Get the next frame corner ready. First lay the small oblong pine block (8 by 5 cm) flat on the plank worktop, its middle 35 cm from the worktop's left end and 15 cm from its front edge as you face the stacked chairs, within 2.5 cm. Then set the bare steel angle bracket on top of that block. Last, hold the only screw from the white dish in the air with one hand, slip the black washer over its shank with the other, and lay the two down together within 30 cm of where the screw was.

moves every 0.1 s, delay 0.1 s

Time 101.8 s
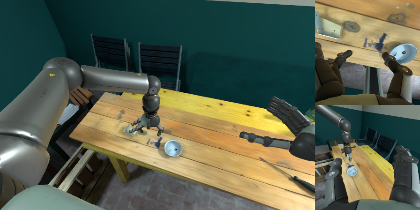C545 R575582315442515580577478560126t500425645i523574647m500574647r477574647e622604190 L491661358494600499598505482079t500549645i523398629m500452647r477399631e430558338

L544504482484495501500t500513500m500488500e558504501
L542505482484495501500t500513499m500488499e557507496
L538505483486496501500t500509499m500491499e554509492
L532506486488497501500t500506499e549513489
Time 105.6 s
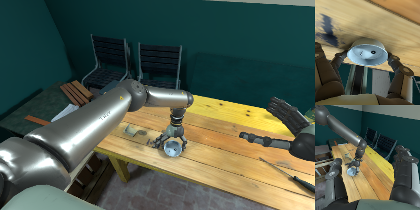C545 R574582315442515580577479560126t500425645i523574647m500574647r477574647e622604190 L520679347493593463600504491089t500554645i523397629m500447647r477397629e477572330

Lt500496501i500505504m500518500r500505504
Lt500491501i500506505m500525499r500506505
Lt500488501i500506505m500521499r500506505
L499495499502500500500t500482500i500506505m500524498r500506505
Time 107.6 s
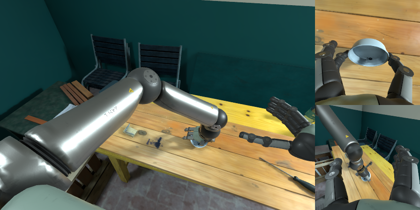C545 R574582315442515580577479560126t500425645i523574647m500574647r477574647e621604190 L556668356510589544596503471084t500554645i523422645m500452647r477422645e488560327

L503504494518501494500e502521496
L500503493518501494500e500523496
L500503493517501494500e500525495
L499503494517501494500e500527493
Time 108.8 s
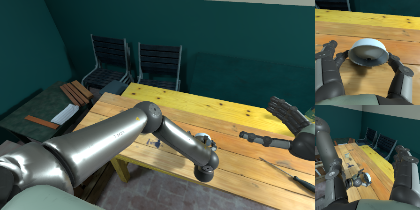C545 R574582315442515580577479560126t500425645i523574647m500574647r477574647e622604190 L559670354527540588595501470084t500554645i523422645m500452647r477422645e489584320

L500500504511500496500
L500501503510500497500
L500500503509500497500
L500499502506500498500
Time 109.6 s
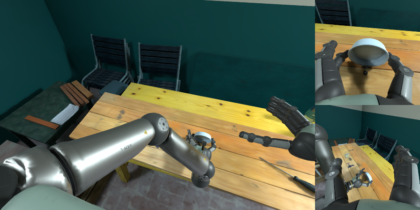C545 R574582315442515580577479560126t500425645i523574647m500574647r477574647e622604190 L560670357529519594596500471084t500554645i523422645m500452647r477422645e494590313

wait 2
Ri500505498r500505498
Ri500514493r500514493
Ri500523487r500523487
hold
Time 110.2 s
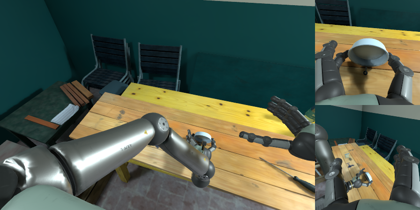C545 R574582315442515580577479560126t500425645i523579645m500574647r477579645e622604190 L560670357529519594596500471084t500554645i523422645m500452647r477422645e494590313

Ri500513491r500513491
Ri500509493r500509493
hold
hold
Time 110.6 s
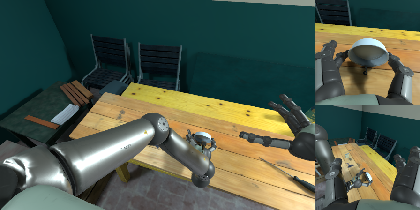C545 R574582315442515580577479560126t500424645i523600631m500574647r477600631e622604190 L560670357529519594596500471084t500554645i523422645m500452647r477422645e494590313

Ri500501499r500501499 L499497500498500501500
L499495501496500502500
L499492503492500503500
L500490503488500504500
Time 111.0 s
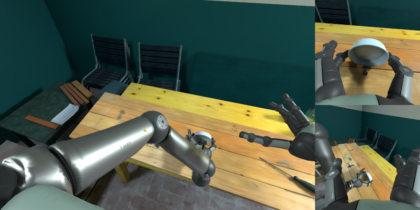C545 R574582315442515580577479560126t500424645i523601630m500574647r477601630e622604190 L560669357528524593596501471084t500554645i523422645m500452647r477422645e492587316

Ri500502498r500502498 L500489503485500505500
L499491502483500505500
L498493500483500505500
L497495499483500506500
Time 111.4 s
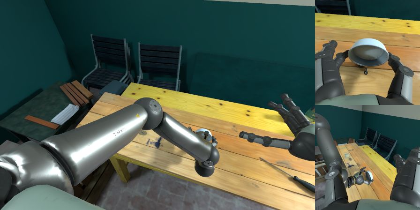C545 R574582315442515580577479560126t500424645i523601631m500574647r477601631e622604190 L560666358526546585595501470084t500554645i523422645m500452647r477422645e487579323

R498502500499498499500 L497497499482500506500
R498505502498496498500t500502500i500502498m500499500r500502498 L497497498482500506500
R497509506496493497500t500505500m500495500 L497498498482500506500
R496514508495490496500t500508500m500492500 L497499498482499506500
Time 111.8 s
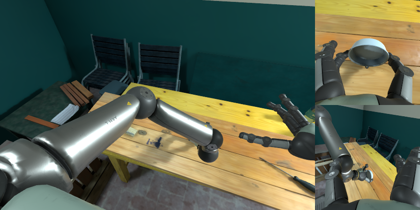C545 R574583316440517578575478563126t500425645i523601631m500573647r477601631e623602191 L559666358521566572595502470084t500554645i523422645m500452647r477422645e484574326

R496518509493488494500t500510500m500490500 L496498500483499506500
R496521510492487493500t500510500m500490500 L494498499483499506500
R496522511492486492500t500509500m500489500 L489497498482498505500
R496522511493486492500t500507499m500489499 L484496497482497505500
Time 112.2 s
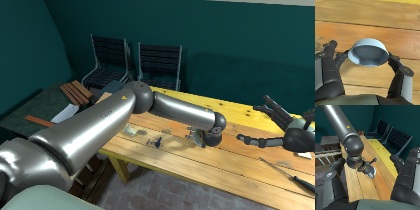C545 R573593321428532562559480579106t500437646i523600631m500561647r477600631e632593207 L557666356512586549596503471084t500554645i523422645m500452647r477422645e481571329

R495521510494486492500t500506499m500489499 L479495497483497505500
R494521510494485492500t500506500m500490500 L477494497483496504500
R494521511494485491500t500507500m500489497e500489550 L475494497483495504500
R494521511495486490500t500508500m500489492e499484547 L474496496483495505500
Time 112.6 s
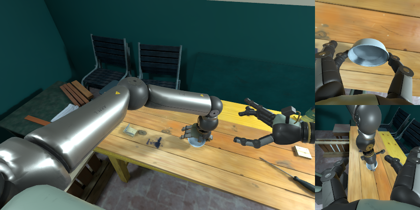C545 R571603325421545541538483591086t500444645i523600631m500548646r477600631e633589226 L548664355504597525597502476084t500554645i523422645m500452647r477422645e476569331

R494521511496485489500t500509500m500489488e497480547 L472499495483495505500e496495503
R494521511496485490500t500509497m500490487e494478546 L473503494483495504500e497493502
R494521511497486489500t500509495m500490492e491478545 L471508494482495503500e497495503
R494521511498486489500t500509492m500490496e489478543 L471512493482495502500e498498501
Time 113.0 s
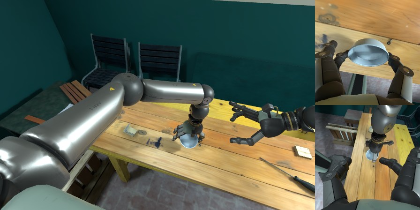C545 R570614330422559520514485598062t500453644i523600631m500532633r477600631e631580244 L537665352497600499598503482084t500554645i523422645m500452647r477422645e474567332

R494521510498486489500t500509489m500490498e486477544 L470514492482495502500e501501500
R494521510498486489500t500509488m500490499e483477542 L471515492483495502500e504504498
R494521510499486489500t500510491m500490500e480476541 L474515492486496502500e506508497
R495521510500486489500t500508495m500495500e477475540 L479515493488497502500e510513494
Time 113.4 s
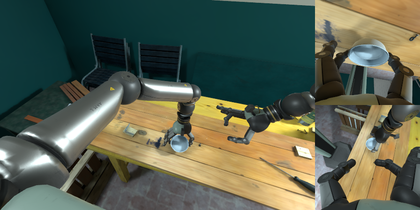C545 R568623334430571502490488599038t500466632i523600631m500521630r477600631e625570262 L525671349494596473599503489084t500554645i523422645m500452647r477422645e473568332

R495521510501485489500t500507499m500495500e473478538 L486514495492498501500
R494521510502485489500t500506500e471480536 L491511497496499501500
R493521510503485489500t500507501m500497500e469482532 L495507497
R494521509503486489500t500509500e468485531 L497505498t500489500m500518499
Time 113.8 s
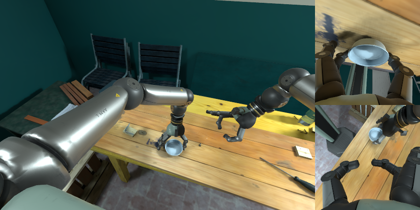C545 R567633339443581489467490594024t500474629i523600631m500515631r477600631e614561276 L520677347493593463600503491084t500554645i523422645m500452647r477422645e475572330

R494522509503486489500t500505500e466486529 L499502498500500500500t500496500m500506500
R494522509504485489500t500505500e466489527 L499499498t500501500m500499500
R495521510505485490500t500504500e467497524 L498494498501500500500
R495520510505485491500t500505500e467503520 L498489499504500499500t500501500
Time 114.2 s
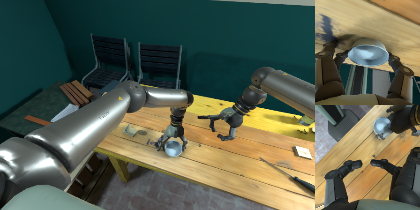C545 R565642343458589482448492585017t500480629i523600631m500514631r477600631e604557284 L520678347493593463600503491087t500555645i523422645m500450647r477422645e476573330

R494521508506486491500t500501498i500502498m500496498r500502498e470505516 L498481499508500499500m500499500
R494520508506486491500t500501499m500499500e472506513 L498474499511500498500t500503501i500498499m500497500r500498499
R494520507506485491500t500501499i500503497m500501500r500503497e474505512 L500471499513500497500t500509501i500491496m500491500r500491495
R494523507507485492500m500502501e478507510 L500475498513500498500t500512501i500487493m500486500r500484491
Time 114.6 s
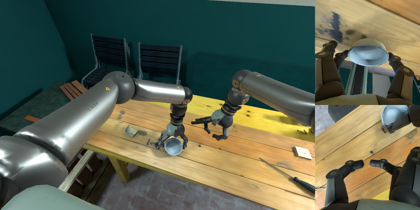C545 R564653347474595482430494571012t500483628i523600632m500512630r477600632e593559291 L520672347495596473600503491090t500556645i523422645m500449647r477422645e466566334

R495520508508486493500t500501500e484506506 L500480500510500498500t500511500i500483490m500489500r500484490
R496521508508485493500 L501487500506500499500i500485490m500494500r500489493
R496523507508485493500 L500496499503500500500t500502499i500488492m500499500r500491494
R496520508509486494500 Lr500494495
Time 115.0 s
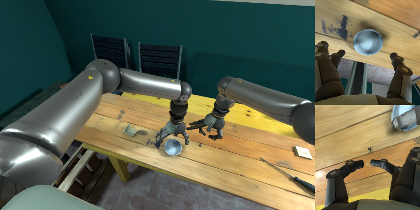C545 R562663352490599489413497550013t500484629i523600632m500514631r477600632e585562294 L520663348498599489600501492116t500569646i523403634m500436647r477404634e458559337

R496522506508487495500 Lt500498500i500497497r500495496
R497521505507488495500 L499499498t500498500i500498498
R498519503505492496500 Lt500497500i500497497r500496496
R499516501503495498500 Lr500497497
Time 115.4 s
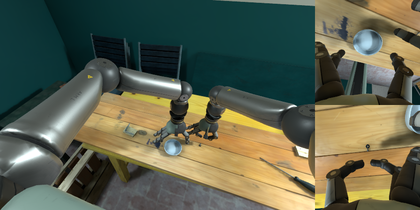C545 R561672355498600497406499534013t500484629i523600632m500514631r477600632e583565294 L520663347498599489600501492114t500568645i523401632m500436647r477400632e458559337

R499513500 Lr500497497
R500507499
R500503498
Li500496496
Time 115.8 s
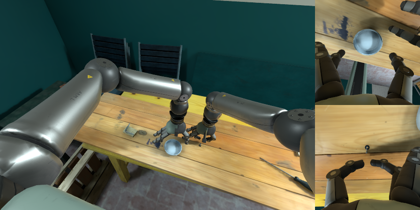C545 R561678356500600500404500530013t500484629i523600632m500514631r477600632e580568294 L520663347498599489600501492112t500565645i523400632m500436647r477400631e458559337

hold
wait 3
R500498498 L500499499
R500497497 L501499499
hold
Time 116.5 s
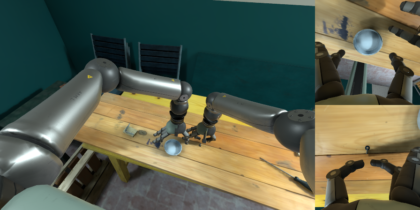C545 R561678356500600500405500530013t500484629i523600632m500514631r477600632e581568294 L520663347498599489600501492112t500565645i523400631m500436647r477400631e458559337

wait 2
Lt500501500m500499500
Lt500503500m500497500
Lt500507500m500494500
Lt500508500i500497498m500492500
Lt500507500m500493500
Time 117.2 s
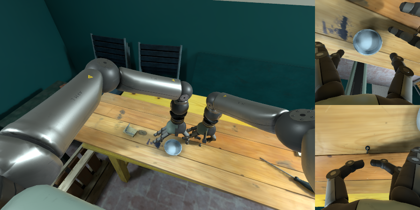C545 R561677356500600500405500530013t500484629i523600632m500514631r477600632e581568294 L520663347498599489600501492121t500570645i523400631m500431647r477400631e458559337

hold
Lm500499500
hold
hold
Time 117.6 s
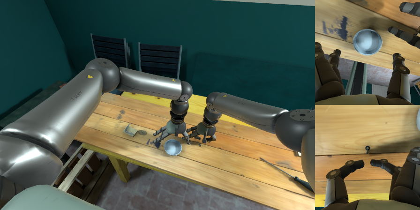C545 R561677356500600500405500530013t500484629i523600632m500514631r477600632e581568294 L520662347498599489600501492126t500576645i523397629m500426647r477400631e458559337

R499501496500501500500 Lt500497500m500504500r500498498
R499503494 Lt500493500m500507500
R499505492500502500500 Lt500490500m500509500
R498507491500503500500 Lt500490499m500510499r500497497
R498507492 Lt500491499m500510499
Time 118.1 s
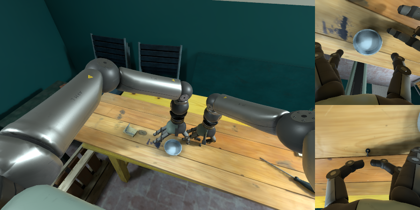C545 R561679354500600500405500532013t500484629i523600632m500514631r477600632e582569294 L520662347498599489600501492118t500569646i523397629m500433647r477401632e458559337

R500506495 Lt500493499m500511500
R500505497500501500500 Lt500494499m500511500
Lt500494500m500511500
R500500498 Lt500493500m500511498
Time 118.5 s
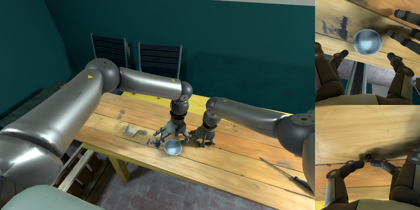C545 R560682352500600500406500533013t500484629i523600632m500514631r477600632e583571293 L520662347498599489600501492096t500560645i523397629m500446647r477401632e458559337

Lt500492500m500511494
Lt500491500m500511489
Lt500491499m500511486
Lt500491497m500510490
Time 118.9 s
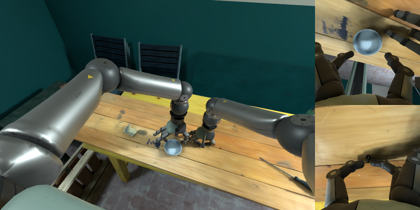C545 R560682352500600500406500534013t500484629i523600632m500514631r477600632e583571293 L520662347498599489600501492073t500552645i523397629m500461641r477401632e458559337

Lt500491493m500510495
Lt500491490m500510498
Lt500491487m500510499
Lt500490490m500511500
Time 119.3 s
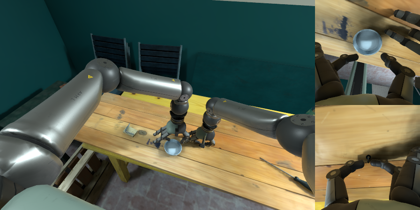C545 R560682352500600499406500534013t500484629i523600632m500514631r477600632e583571293 L520662347498599489600501492049t500541639i523397629m500474631r477401632e458559337

Lt500491493m500505500
Lt500492497m500505500
Lt500493500m500504500
Lt500494501
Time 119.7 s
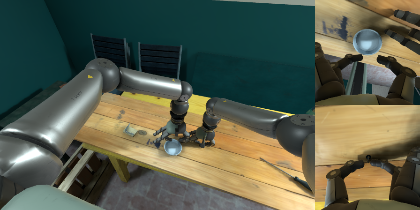C545 R560682352500600499406500534013t500484629i523600632m500514631r477600632e583571293 L520662347498599489600501492028t500528628i523397629m500483631r477401632e458559337

Lt500492501
Lt500495500
Lt500495500
Lt500495500
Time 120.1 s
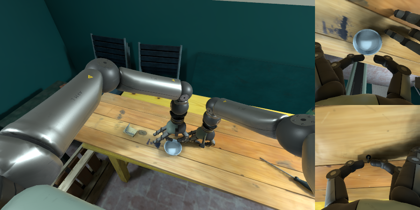C545 R560682352500600499406500534013t500484629i523600632m500514631r477600632e583571293 L520662347498599489600501492019t500522629i523397629m500486631r477401632e458559337

Lt500495500
Lt500499499m500502499
R499498499 Lt500498498i500503503m500506497r500498498
R498497499 Lt500500499i500499500m500501500r500496497
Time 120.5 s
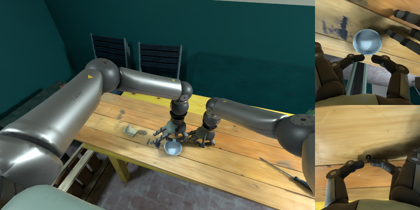C545 R560682352500600499406500534013t500484629i523600632m500514631r477600632e583571293 L520662347498599489600501492014t500518629i523397629m500486631r477401632e458559337

R498498499 Lt500497499i500501501m500502499r500497497
Lt500498501i500499499m500497502r500496496
Lm500497501r500498498
hold
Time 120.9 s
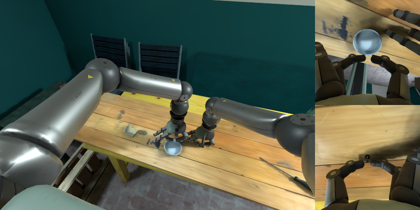C545 R559682352500600499406500534013t500484629i523600632m500514631r477600632e583571293 L520662347498599489600501492010t500516629i523399631m500488630r477398630e458559337

hold
hold
Rt500502500i500503498m500498500r500503498
Rt500505500m500495500
hold
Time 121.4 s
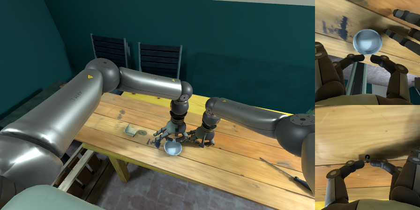C545 R559682352500600499406500534010t500485629i523601630m500512631r477601630e583571293 L520662347498599489600501492012t500516629i523399631m500486631r477397629e458559337

Rt500504500m500495500
Rt500504500m500495500
Rm500495500
Rt500504500
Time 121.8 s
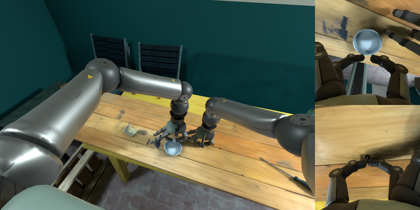C545 R559682352500600499406500534000t500490629i523602629m500506631r477602629e583571293 L520662347498599489600501492012t500516629i523399631m500486631r477397629e458559337

Rt500504500
Rt500499500
R500498499t500500499i500498502m500496498r500498502
R500497498t500501499i500496504r500496504
R500494498i500494505r500494505
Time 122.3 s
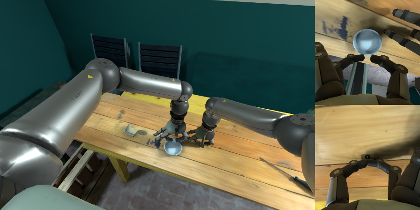C545 R559682352500600499406500534000t500490629i523601630m500505631r477601630e583571293 L520662347498599489600501492012t500516629i523399631m500486631r477397629e458559337

R500491499i500497503r500497503
R500487499t500501499
R499486499i500499501r500499501
R500487499i500499500r500499500
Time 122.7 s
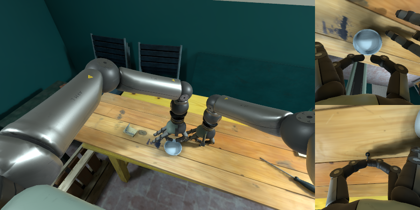C545 R560678352500600500406500534000t500490629i523598633m500505631r477598633e584569293 L520662347498599489600501492012t500516629i523399631m500486631r477397629e458559337

R500491498i500500499r500500499
R500494498
hold
R500499499i500504497r500504497
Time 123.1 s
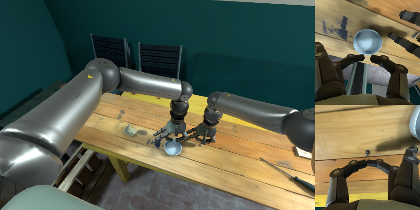C545 R559675352500600500406500534000t500490629i523594636m500505631r477594636e586566293 L520662347498599489600501492012t500516629i523399631m500486631r477397629e458559337

hold
hold
R500500499t500499500i500503497m500500499r500503497
R500501499t500496500i500504497m500505500r500504497
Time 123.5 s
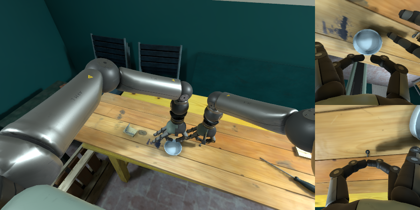C545 R560675352500600500406500534000t500490629i523598634m500505631r477598634e586566293 L520662347498599489600501492012t500516629i523399631m500486631r477397629e458559337

R500503499t500495500m500509500
R500505500501500500500t500495500
R500506500i500504496r500504496
R500507499i500504496r500504496
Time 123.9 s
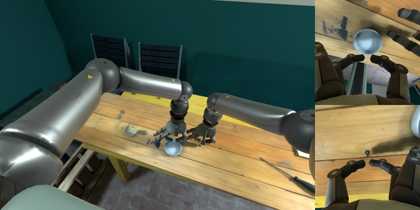C545 R560677353500600500406500534009t500486629i523599633m500512631r477599633e585567293 L520662347498599489600501492012t500516629i523399631m500486631r477397629e458559337

R500507500
R500506500i500502498r500502498
R500506500
R500507499
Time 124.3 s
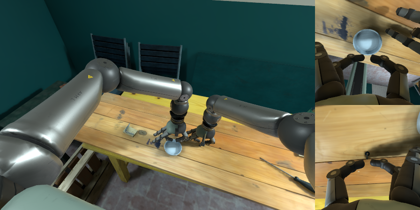C545 R560681353500600500406500534012t500484629i523598634m500514631r477598634e583570293 L520662347498599489600501492012t500516629i523399631m500486631r477397629e458559337

R500507499i500502498r500502498
R500507499
R500505499
R500502499r500505496
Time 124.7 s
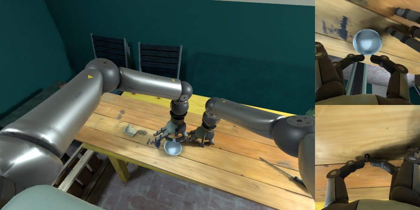C545 R560684354499600500406499534012t500484629i523596635m500514631r477596634e582572293 L520662347498599489600501492012t500516629i523399631m500486631r477397629e458559337

R500502498i500505496
Ri500506495r500505496
Rr500505495
Ri500505495r500503497
